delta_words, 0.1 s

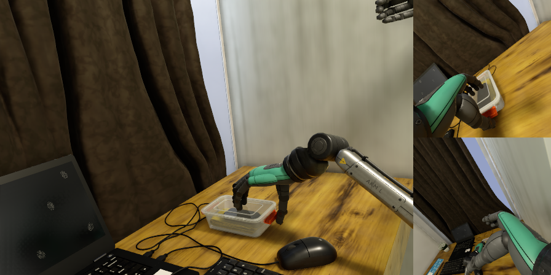R 441 -80 760, -76 31 -57, -63 -11 77, 96, tips 15 -12 123, 21 106 124, 4 106 125, -13 107 122, -28 104 102. L 78 322 708, -27 95 18, 77 33 -54, 78, tips 15 2 124, 21 -90 125, 4 -93 125, -12 -83 122, -27 -85 109. Camera 368, -3 20 98, 99 13 0

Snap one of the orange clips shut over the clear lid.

R left 2 down 1 away 2 tipaway 0 L left 1 down 7 tipnear 5 tipright 7 close 15t500499500i500506501m500506501r500500500l500499500
